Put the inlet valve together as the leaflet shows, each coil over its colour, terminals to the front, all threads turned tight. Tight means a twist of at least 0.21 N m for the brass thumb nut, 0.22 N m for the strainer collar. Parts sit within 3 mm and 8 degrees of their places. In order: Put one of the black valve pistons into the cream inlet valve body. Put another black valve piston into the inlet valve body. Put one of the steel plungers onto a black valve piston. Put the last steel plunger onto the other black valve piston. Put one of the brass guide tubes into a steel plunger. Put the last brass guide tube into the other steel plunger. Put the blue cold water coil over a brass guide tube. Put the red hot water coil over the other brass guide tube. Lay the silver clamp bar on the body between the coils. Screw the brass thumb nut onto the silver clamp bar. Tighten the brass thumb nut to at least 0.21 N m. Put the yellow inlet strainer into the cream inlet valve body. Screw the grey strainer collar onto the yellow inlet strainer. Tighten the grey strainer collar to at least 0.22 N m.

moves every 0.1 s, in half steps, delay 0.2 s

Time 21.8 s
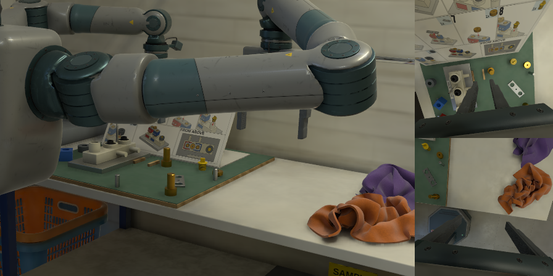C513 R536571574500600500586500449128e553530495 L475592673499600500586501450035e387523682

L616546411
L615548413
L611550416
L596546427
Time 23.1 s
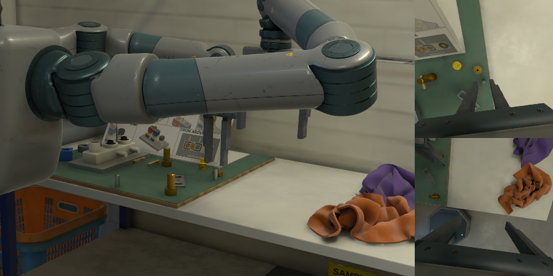C513 R536571574500600500586500449128e553530495 L509609647500600500586500450035e425535658

L497536498
L498534499
L498520499
L498508499
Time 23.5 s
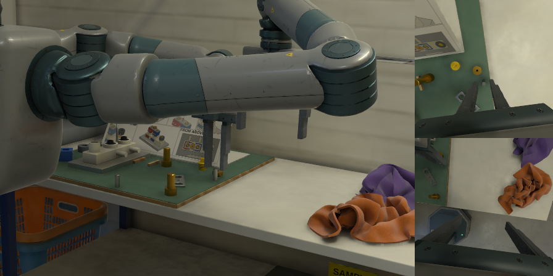C513 R536571574500600500586500449128e553530495 L509615647500600500586500450035e425538658

hold
hold
L498498499500500500465
hold
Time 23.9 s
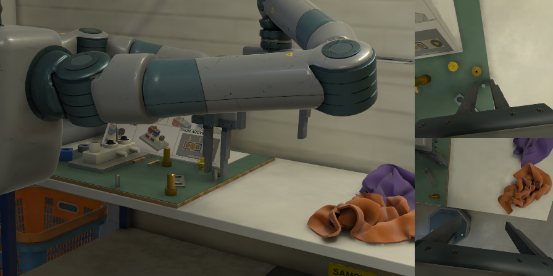C513 R536571574500600500586500449128e553530495 L509616647500600500586500449030e425539658

hold
hold
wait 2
L496484500
L490470501
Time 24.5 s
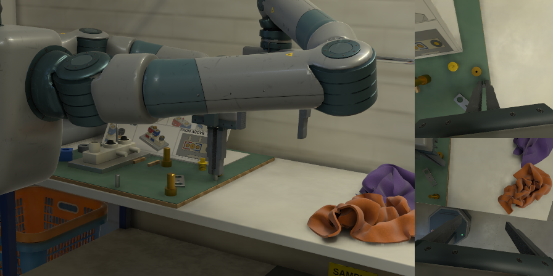C513 R536571574500600500586500449128e553530495 L510616647500600500586500450011e425539657

L467456514
L439452528
L407452544
L385454555
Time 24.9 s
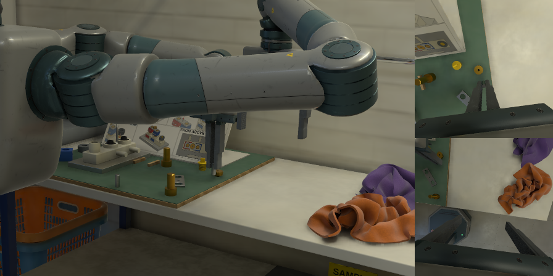C513 R536571574500600500586500449128e553530495 L504609650501600501586500449011e421535662

L370458560
L364462564
L363466565e376476566
L363470565e372474557
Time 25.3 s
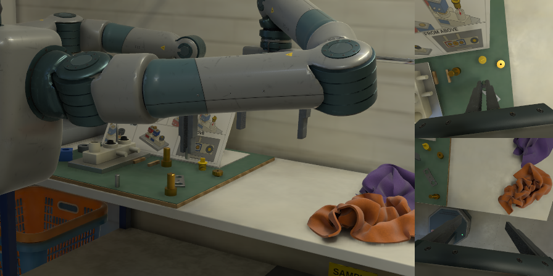C513 R536571574500600500586500449128e553530495 L482602661501600501586499449011e401530676

L361474564
L361478564
L361482564
L366486563
